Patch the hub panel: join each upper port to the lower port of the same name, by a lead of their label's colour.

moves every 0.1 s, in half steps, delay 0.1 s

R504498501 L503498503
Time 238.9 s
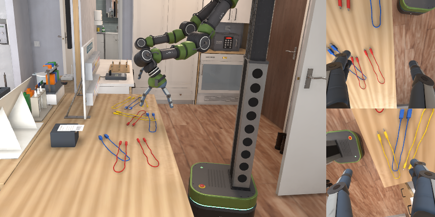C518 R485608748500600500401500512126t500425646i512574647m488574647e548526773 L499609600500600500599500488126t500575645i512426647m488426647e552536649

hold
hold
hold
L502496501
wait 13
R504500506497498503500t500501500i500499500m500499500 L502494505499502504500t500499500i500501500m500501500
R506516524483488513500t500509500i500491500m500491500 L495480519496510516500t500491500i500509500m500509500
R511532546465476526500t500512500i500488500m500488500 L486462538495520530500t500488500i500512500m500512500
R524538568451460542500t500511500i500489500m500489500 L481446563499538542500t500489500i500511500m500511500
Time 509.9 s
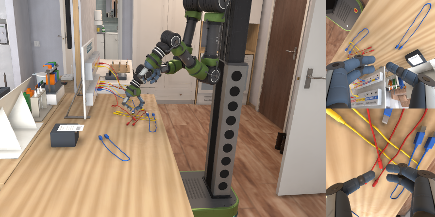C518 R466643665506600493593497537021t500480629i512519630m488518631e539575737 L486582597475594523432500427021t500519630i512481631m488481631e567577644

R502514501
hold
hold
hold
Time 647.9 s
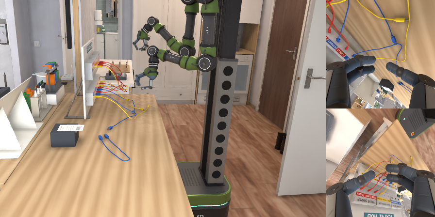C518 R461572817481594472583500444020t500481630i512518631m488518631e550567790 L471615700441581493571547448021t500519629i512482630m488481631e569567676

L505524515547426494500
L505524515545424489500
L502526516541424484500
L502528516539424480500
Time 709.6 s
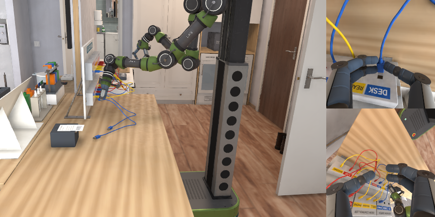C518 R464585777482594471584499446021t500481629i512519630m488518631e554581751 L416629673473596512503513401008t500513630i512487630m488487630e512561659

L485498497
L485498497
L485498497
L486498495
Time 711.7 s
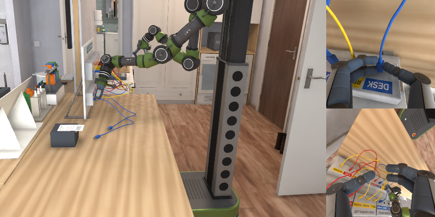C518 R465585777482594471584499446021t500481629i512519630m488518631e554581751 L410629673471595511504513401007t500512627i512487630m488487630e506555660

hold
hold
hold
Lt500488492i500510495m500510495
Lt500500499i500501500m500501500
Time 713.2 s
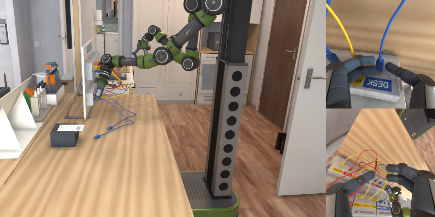C518 R464586777482594471584499446021t500481629i512519630m488518631e554581751 L411628672471595511504512401019t500518628i512481630m488482631e508557659

L612442470498504499500
L628446449497512501500
L631448427497520501500
L628448408496528502500
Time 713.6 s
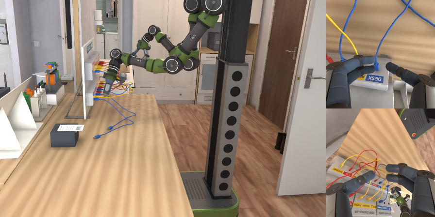C518 R464586777482594471584499446021t500481629i512519630m488518631e554581751 L426619669471595511502512401020t500519629i512481630m488482631e524569655

L619446392496534502500
L610446384493538503500
L603446376492540504500
L600444374492542504500
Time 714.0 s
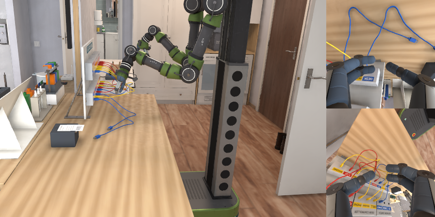C518 R464585776482594471584499446021t500481629i512519630m488518631e554581751 L447610651472595514482509402020t500519629i512481630m488482631e550579644

L598444373494544506500
L596444372494544506500
L595444371493544507500
L595444371493542507500
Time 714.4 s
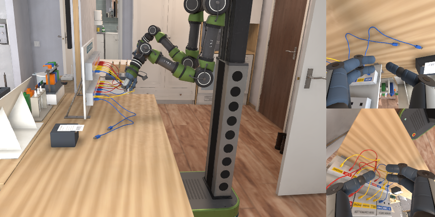C518 R464585776482594471584499446021t500481629i512519630m488518631e554581751 L460603633473595518462506408020t500519629i512481630m488482631e562581641

L593444372494540506500
L591444376496536507500
L586448384496532507500
L579454394497526505500
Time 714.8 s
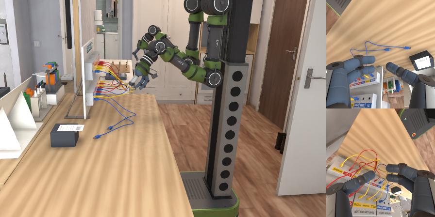C518 R464585776482594471584499446021t500481629i512519630m488518631e554581751 L476593611474594522441502420020t500519629i512481630m488482631e571581643

L567460412496518502500
L554468428497512501500
L538478451
L523488472
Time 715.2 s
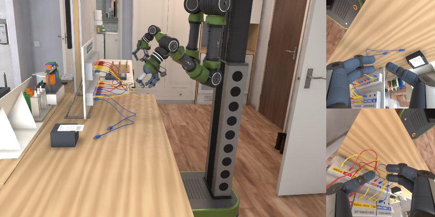C518 R464585776482594471584499446021t500481629i512519630m488518631e554581751 L486587597474594523433500426020t500519629i512481630m488482631e569581642

hold
L505496496
hold
hold
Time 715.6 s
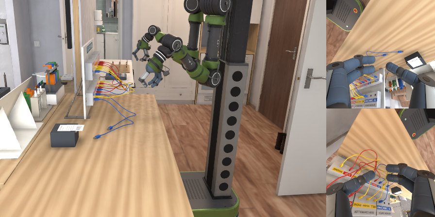C518 R464585776482594471584499446021t500481629i512519630m488518631e554581751 L488586594475594523432500426020t500519629i512481630m488482631e568581642

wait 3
L502500501
hold
hold
B500502500
B500509500
L503500499 B500518499
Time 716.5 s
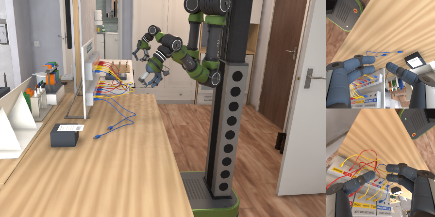C518 R464586776482594471584499446021t500481629i512519630m488518631e554581751 L488586594475594523432500426020t500519629i512481630m488482631e568581641

B500527499
B501536499
B501544499
B501550498
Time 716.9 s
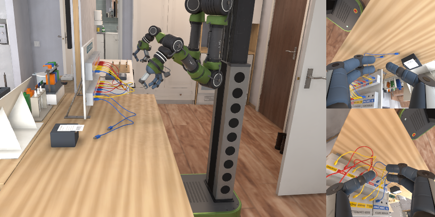C518 R466586764482594471584499445021t500481629i512519630m488518631e556581735 L489586582475594523432500427020t500519629i512481630m488482631e570581625

B500555498
B500560498
B501563498
B501565498
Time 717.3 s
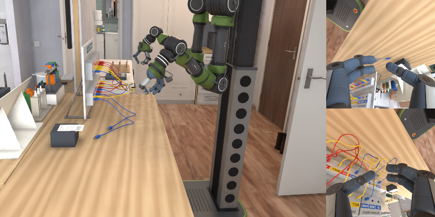C518 R469586743482594471584499445021t500481629i512519630m488518631e558581716 L491586561475594523432500427020t500519629i512481630m488482631e572581607

B501566498
B501565498
B501563498
B501560498
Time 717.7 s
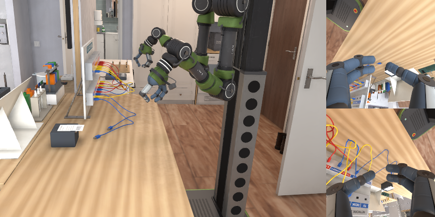C518 R472585714481594471583499444021t500481629i512519630m488518631e561581688 L493586532475594524431500427020t500519629i512481630m488482631e574581578

B501555498
B500548498
B500542498
B500534499
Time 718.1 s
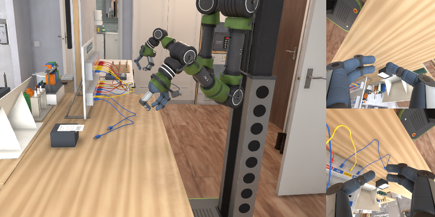C518 R475585690481594472583500444021t500481629i512519630m488518631e564581664 L495586508475594524431500428020t500519629i512481630m488482631e576581554

B500526499
B500517500
hold
hold
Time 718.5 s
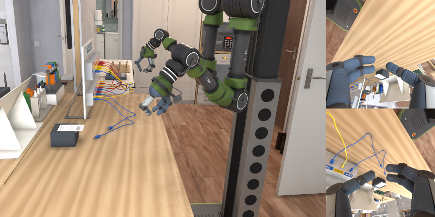C518 R477585678481594472583500444021t500481629i512519630m488518631e565581652 L496586496475594524431500428020t500519629i512481630m488482631e577581542

hold
hold
hold
hold
